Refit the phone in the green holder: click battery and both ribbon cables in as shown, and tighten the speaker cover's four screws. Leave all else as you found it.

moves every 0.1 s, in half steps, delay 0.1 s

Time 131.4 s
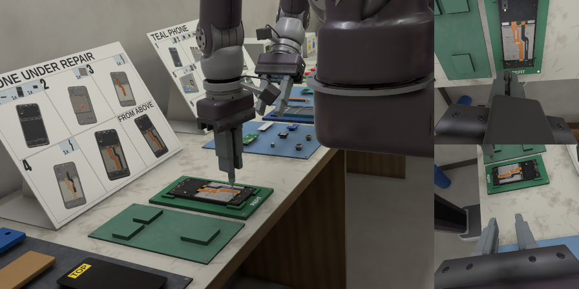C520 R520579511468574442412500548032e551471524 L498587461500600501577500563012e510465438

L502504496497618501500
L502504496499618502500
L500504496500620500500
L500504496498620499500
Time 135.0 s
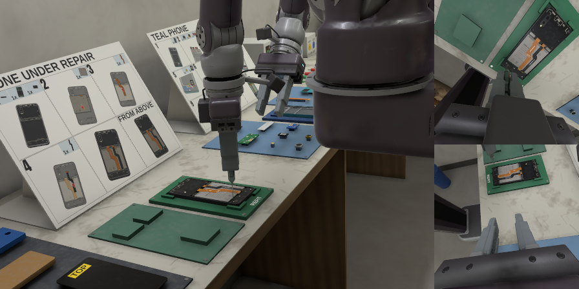C520 R520579511468575442412500548032e551471524 L498587461500600500482500598012e510464438

L499500497500384500500
L501500498500384500500
L502498496502384501500
L500498496502384501500
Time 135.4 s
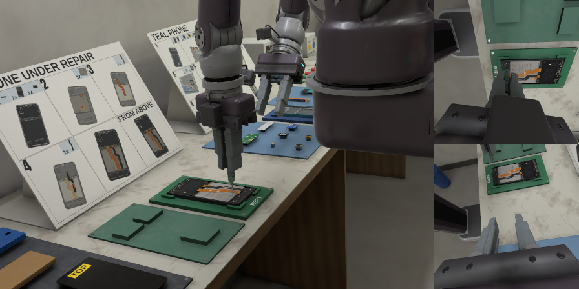C520 R520579511468574442412500548032e551471524 L497587461500600500412500547012e510464438

L501498498500392500500
L501500498500434500500
L501502498500478500500
L502506496
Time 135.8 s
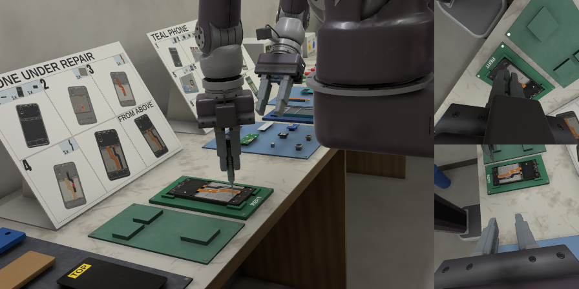C520 R520579511468575442412500548032e551471524 L497587461500600500400500498012e510465438

L502506496500508500500
L502506496500550500500
L502506494500594500500
L501506494500614500500
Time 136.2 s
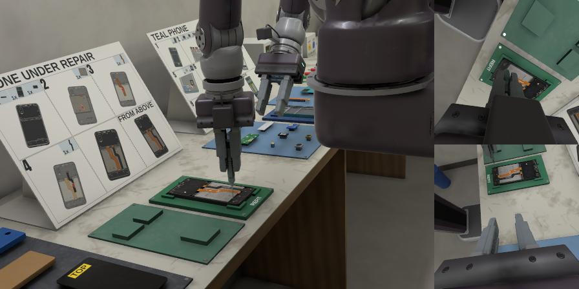C520 R520579511468574442412500548032e551471524 L498587461500600500406500533012e510465438

L501506494498620499500
L502506494498618499500
L502506494500618500500
L502506494500618500500
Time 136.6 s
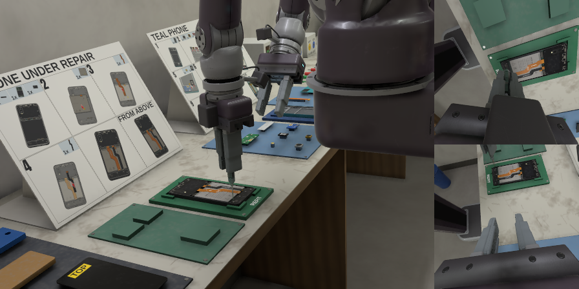C520 R520579511468574442412500548032e551471524 L498587461500600500456500590012e510465438

L502506494497620501500
L502506494497620501500
L501506494500620500500
L501506494500618500500
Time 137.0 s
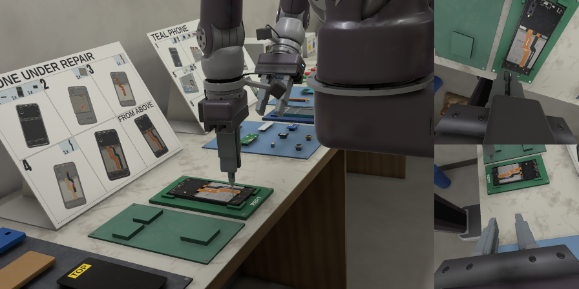C520 R520579511468574442412500548032e551471524 L498587461500600501553500585012e510465438

L501506494497620501500
L500506496497620501500
L500506496498618499500
L500506496500620500500
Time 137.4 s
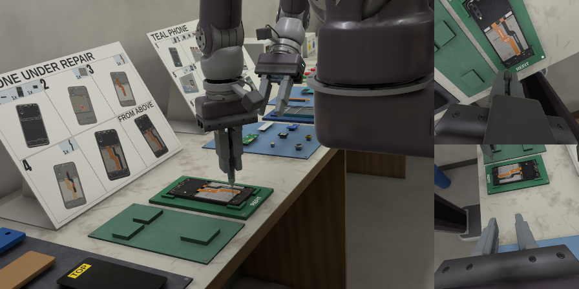C520 R520579511468574442412500548032e551471524 L497587461500600500599500511012e509465438

L501506494499618502500
L502506494499620502500
L502506496498620499500
L500506496498620499500
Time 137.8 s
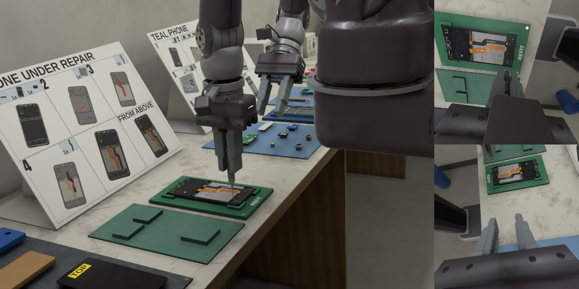C520 R520579511468575442412500548032e551471524 L498587461500600500578501437012e509465438

L500506496500620500500
L502506496499620502500
L502506496499618502500
L502506496500620500500
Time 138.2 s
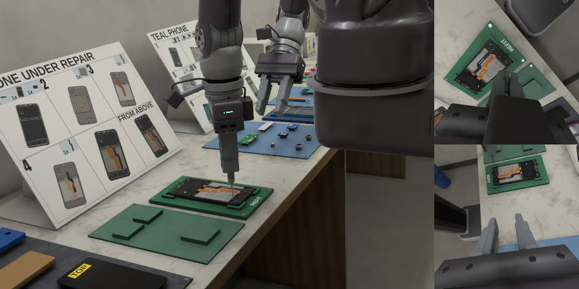C520 R520579511468575442412500548032e551471524 L497587461500600500489500401012e509465438

L501506494500612500500
L501506494500568500500
L502506494500526500500
hold
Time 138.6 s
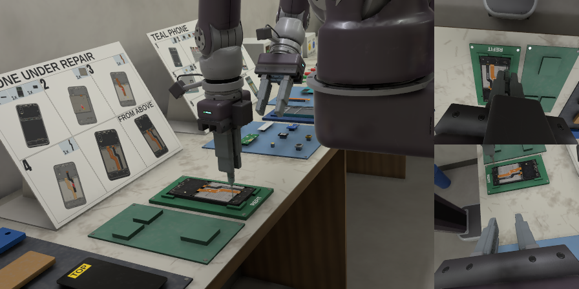C520 R520579511468574442412500548032e551471524 L497587461500600501440500420012e509465438

L502506496498502499500
hold
hold
L502500496
L501494498500494500500
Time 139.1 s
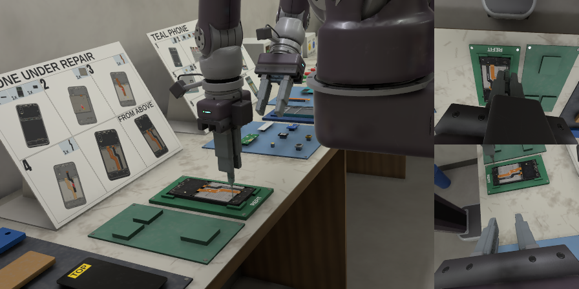C520 R520579511468575442412500548032e551471524 L497587461500600500440500420012e509465438

L501494498500456500500
L502496496500416500500
L502498496500398500500
L501498498500394500500
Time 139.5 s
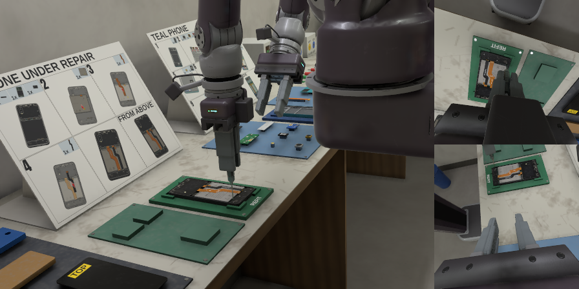C520 R520579511468575442412500548032e551471524 L497587461500600500469500405012e510464438

L501498498500394500500
L502500496502394501500
L502500496502394501500
L502498496501394498500
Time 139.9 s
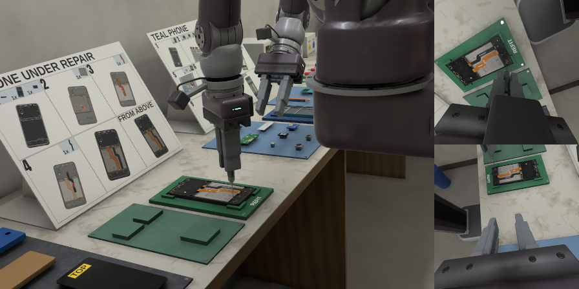C520 R520579511468574442412500548032e551471524 L497587461500600500548500412012e510464438

L501498498501394498500
L501498498500394500500
L501498498500394500500
L501498498500402500500
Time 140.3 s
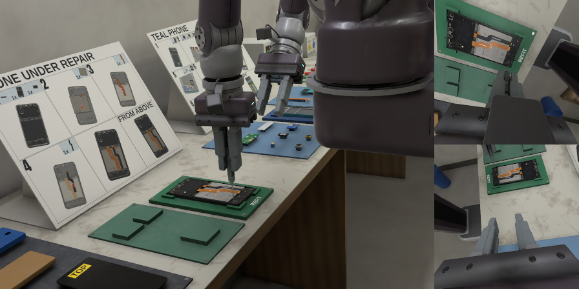C520 R520579511468575442412500548032e551471524 L498587461500600500599500485012e510464438

L501500498500438500500
L501502498
L502506496
L502508494502508501500
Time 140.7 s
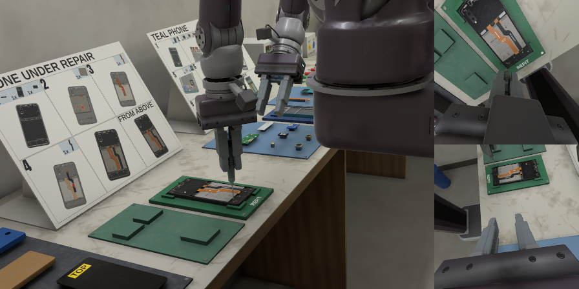C520 R520579511468575442412500548032e551471524 L498587461500600500598500522012e510465438

L502506494500548500500
L501506494500594500500
L500506496498614499500
L500506496498618499500
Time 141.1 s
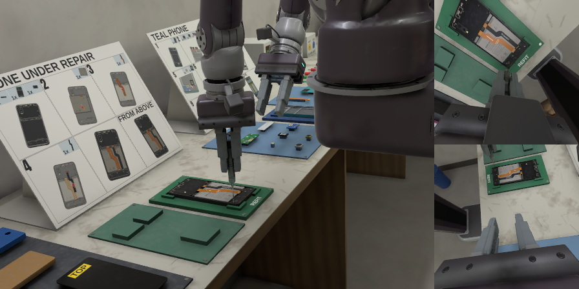C520 R520579511468574442412500548032e551471524 L498587461500600501599500486012e509465438

L500506496500618500500
L502506494500620500500
L502506494499620502500
L502506496500620500500
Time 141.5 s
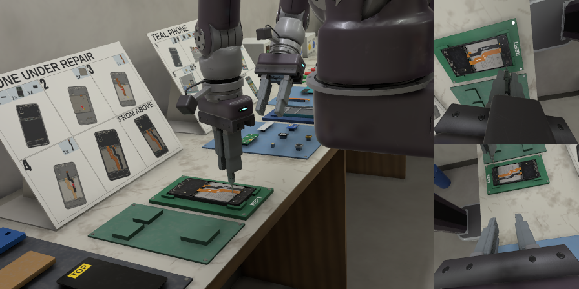C520 R520579511468575442412500548032e551471524 L497587461500600500552500414012e509465438

L502506496500618500500
L500506496500610500500
L501506494500568500500
L502506494500526500500
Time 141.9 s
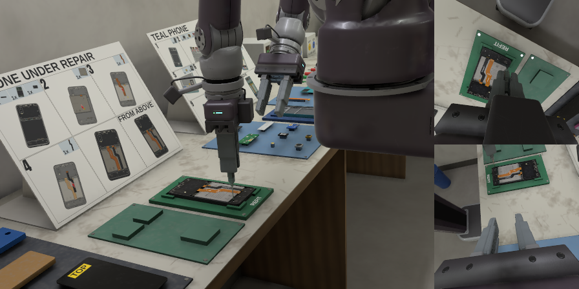C520 R520579511468574442412500548032e551471524 L497587461500600500462500407012e509465438

hold
hold
L502500496
L501492498498494499500
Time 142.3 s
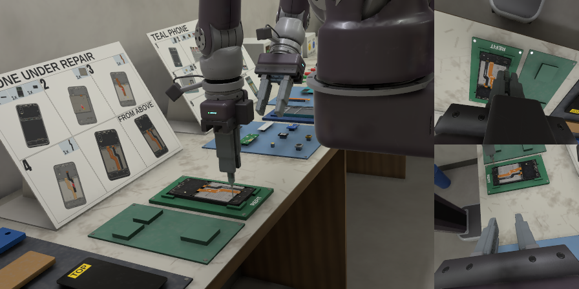C520 R520579511468575442412500548032e551471524 L497587461500600501458501409012e509465438

L500482500502458496500
L501474503507420494500
L502474505512404488500
L501476507515402480500
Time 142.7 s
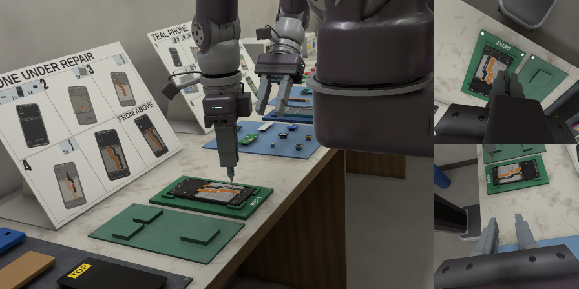C520 R520579511468574442412500548032e551471524 L497584462502600503488503401012e509462436

L501480509516402472500
L503482514519402467500
L503486519519404460500
L503488519518406453500
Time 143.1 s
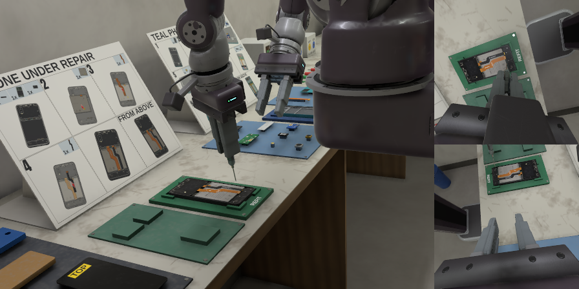C520 R520579511468574442412500548032e551471524 L498580464513597520561509421012e507461428

L502492520515410445500
R498498495500500500497 L502496520510412441500
R489496480 L502498520506414435500
R479492458 L503500519502420434500
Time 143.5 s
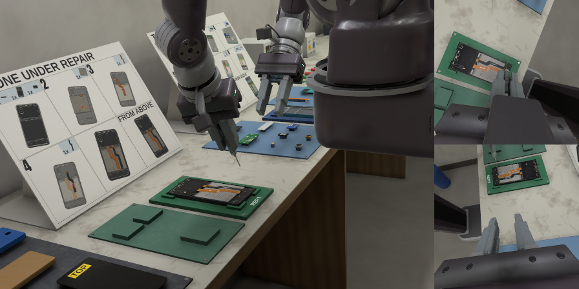C520 R519579510468574442412500548029e550470523 L498578470528584547596475488012e500467422

R465486435 L503502514495424430500
R453482417 L503502512489426430500
R451484407 L503502508482430431500
R451488407 L503500503477436436500
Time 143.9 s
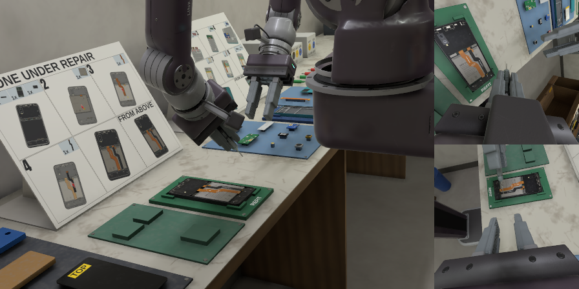C520 R511576496468575442412500548029e542466512 L498579474536570562562432541012e493473423

R456504420 L504498502484462461500e485504509
R467524436 L503498499495488487500
R477530457
R486528472499500502497
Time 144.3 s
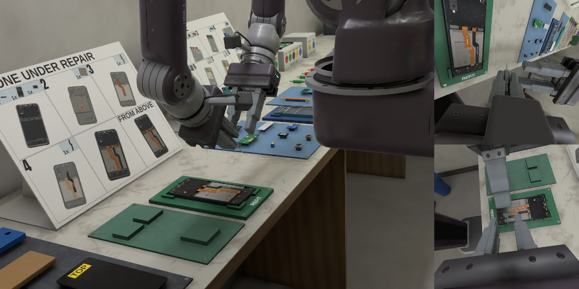C520 R503578480469575442412500548029e535468504 L498579474537567565532425559012e491474424

R492518483
R495508491
R500502496
R502500496500500500474
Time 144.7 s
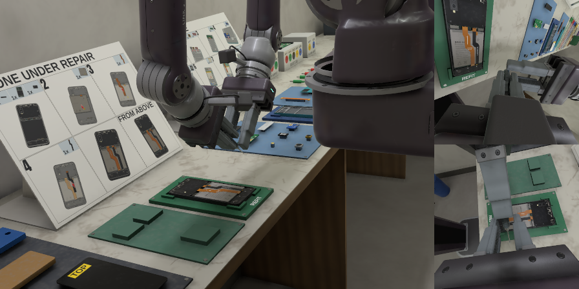C520 R500583476468575442412500548026e532472502 L498579474537567564532425558012e491474424

hold
hold
L503498499500500500500
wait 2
L503500499500500500520
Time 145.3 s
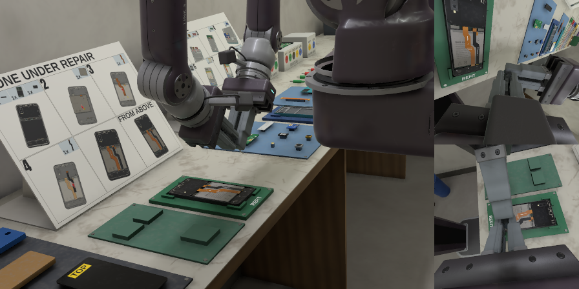C520 R500583476468575441412500548011e531472502 L498579474537567565532426559012e491474424

R500500500502500501500
hold
L500498500
L498492495
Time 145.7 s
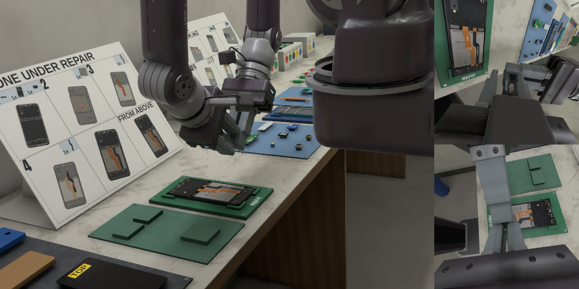C520 R500583476468575442412500548011e531472502 L498579474537567565532426559032e491474424

L494484484
L487472470
L479458458
R502500501502496501500 L475450452
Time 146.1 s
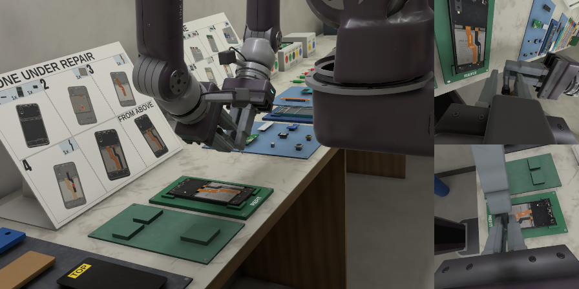C520 R500583476468575442412500548011e531472502 L497576471537567565532426559032e490471421

R502504505508488501500 L473450451
R503510512514474504500 L479458458
R504514521519460506500 L485468470
R505518528525454507500 L492482483
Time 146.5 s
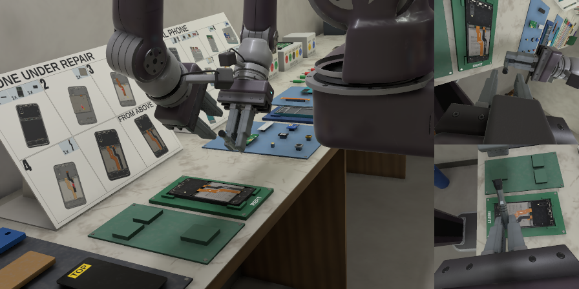C520 R501584478473578443408496538011e531472502 L491566461537567565532425558032e490462412

R504520530527450507500 L499492493
R504522530527448507500
R504522532529448508500
R504520532529450508500
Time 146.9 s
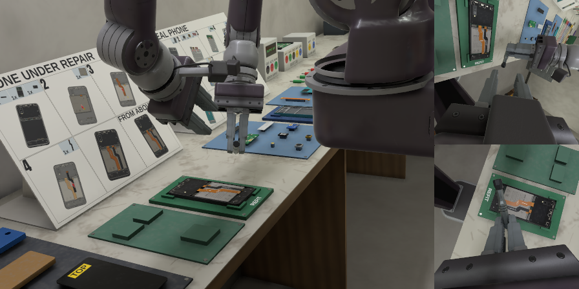C520 R501590486490588453401486494011e527474501 L490563459537567565532426559032e490460410

R503520534527450507500
R503520534527448507500
R503520534529448508500
R501518533530448506500
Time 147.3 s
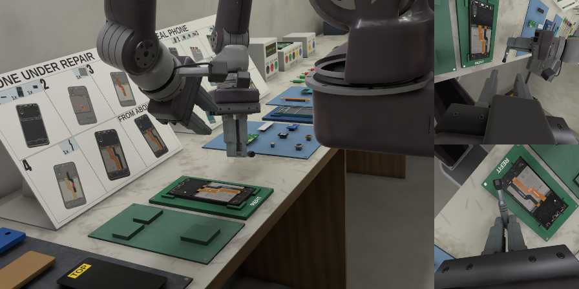C520 R501594492499595468411485458011e525475499 L490563459537567565532426559032e490460410

R501518533528450506500
R501522533527452507500
R501524533527452507500
R500528526522460505500
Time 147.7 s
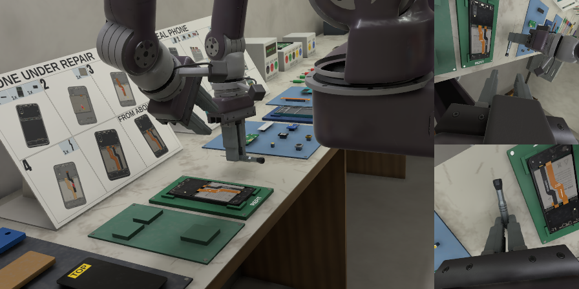C520 R501599500502599489435493424011e522476497 L490563459537567565532426559032e490460410

R501536513514476504500
R502532505506490502500
R502516501
R503506499
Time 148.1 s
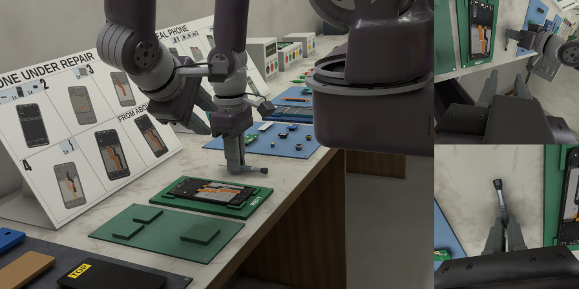C520 R501606504500600500452500412011e519482496 L490563459537567565532426559032e490460410

hold
hold
hold
R500498500
hold
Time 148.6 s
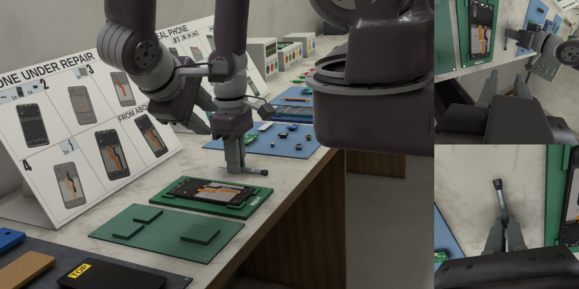C520 R501607504500600500452500412011e519482496 L490563459537567565532426559032e490460410

hold
R503498499
R503498499500500500519
hold
hold
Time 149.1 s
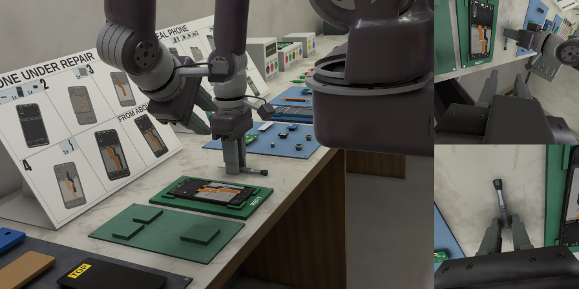C520 R501607504500600500452500412030e519482496 L490563459537567565532426559032e490460410

hold
hold
R503488499
R503474499
R505454498
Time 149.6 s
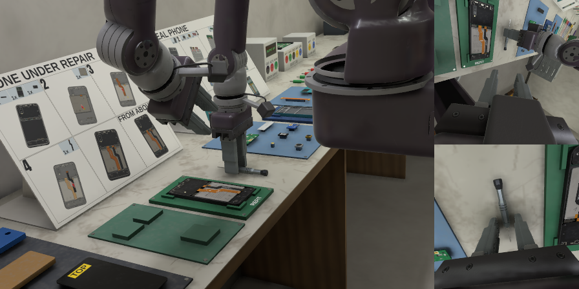C520 R501605504500600500452500412030e520482496 L490563459537567565532426559032e490460410

R509436495
R515428491
R520426489
R520438489
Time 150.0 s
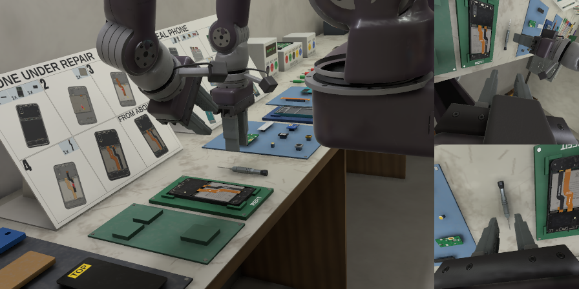C520 R503589503499600500452500412030e526466493 L490563459537567565532425559032e490460410

R515456491
R509476495
R505492498
hold
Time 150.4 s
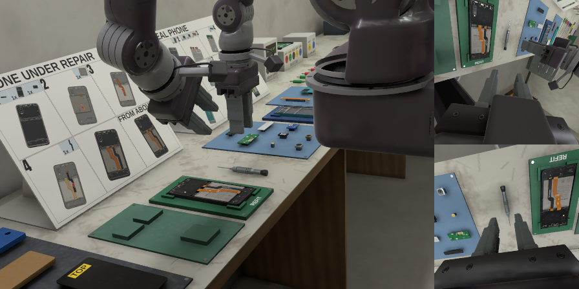C520 R505583502500600500452500412030e529461491 L490563459537567565532425559032e490460410

hold
hold
hold
hold
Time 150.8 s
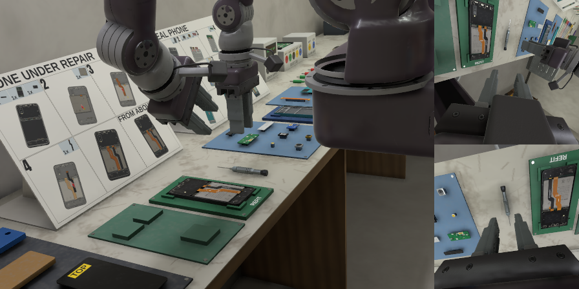C520 R505583502500600500452500412030e529461492 L490563459537567565532426559032e490460410

hold
hold
hold
hold
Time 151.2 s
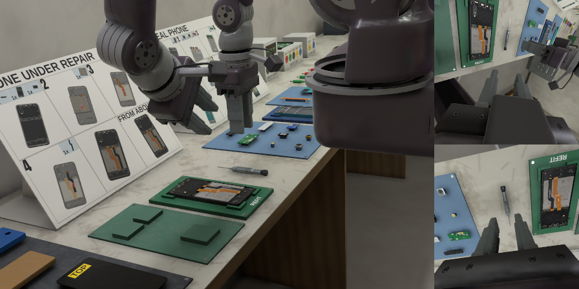C520 R505583502500600500452500412030e529461492 L490563459537567565532426559032e490460410

done
